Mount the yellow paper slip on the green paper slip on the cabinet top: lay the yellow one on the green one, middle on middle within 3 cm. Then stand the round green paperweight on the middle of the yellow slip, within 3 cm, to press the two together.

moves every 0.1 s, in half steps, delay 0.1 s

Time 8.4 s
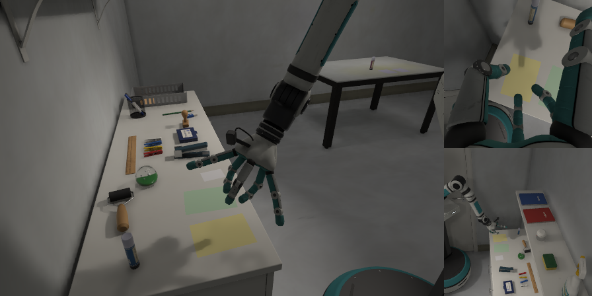C529 R500597370447579469527550582056t500464647i613463629m521529647r479529647l387464629e582456390

R484522468458572487500
R484520473461566489500
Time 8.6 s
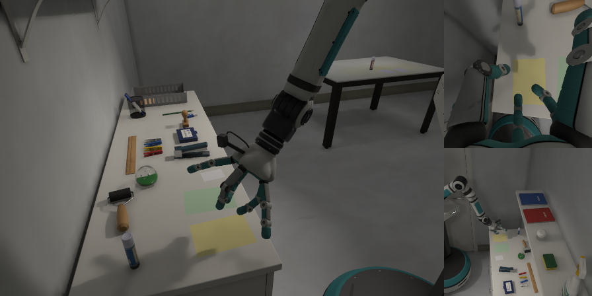C529 R498600366443577472551560561056t500464647i612464630m521529647r479529647l387464629e579459386

R487514481470552493500i500500501
R492508488482534496500
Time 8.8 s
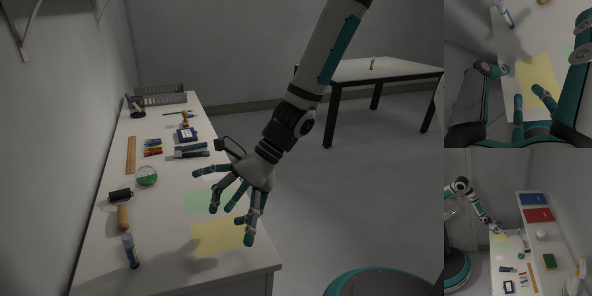C529 R496602364440576475566564539056t500464647i612463629m521529647r479529647l387464629e577462383

R499502493490516498500i500500501
hold
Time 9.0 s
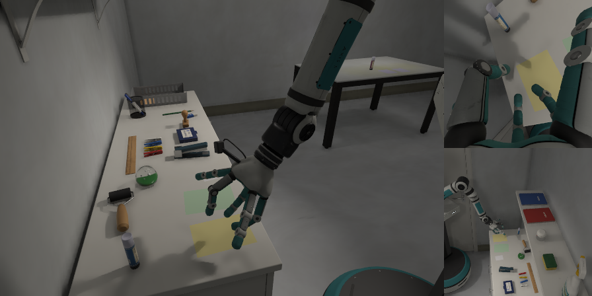C529 R495603362439576477571565528056t500464647i613463629m521529647r479529647l387464629e576463381

R504498502500502500500
Ri501500499
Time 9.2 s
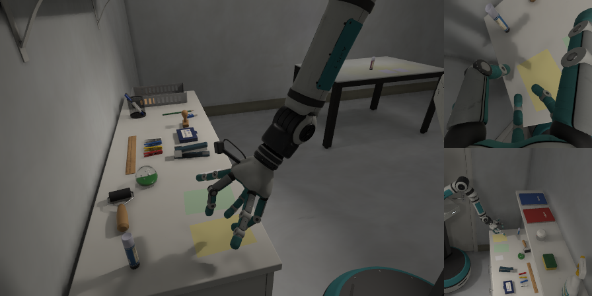C529 R495603362439576477571565526056t500464647i612464630m521529647r479529647l387464629e576463381

hold
hold
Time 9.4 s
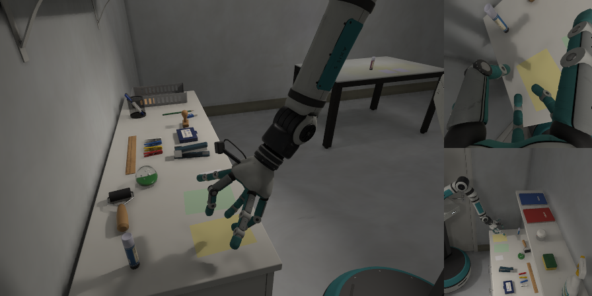C529 R495603362439576477571565526056t500464647i611464631m521529647r479529647l387464629e576463381

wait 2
R504496502i502499498
hold
R504496502
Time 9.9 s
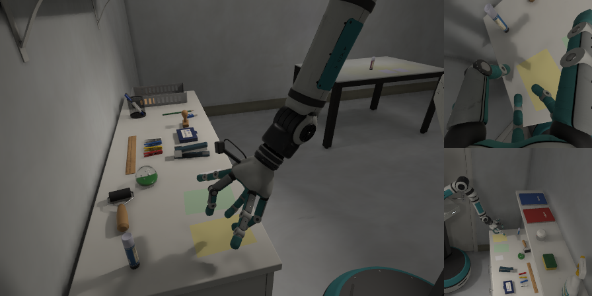C529 R495603362439576477571565526056t500464647i612464630m521529647r479529647l387464629e576463381

hold
hold
R495508515500502500500
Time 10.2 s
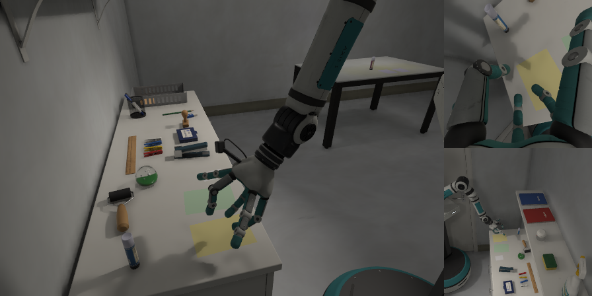C529 R495603363439576477571565526056t500464647i613463629m521529647r479529647l387464629e577463381

R487520529500506500500
R484530535499508502500
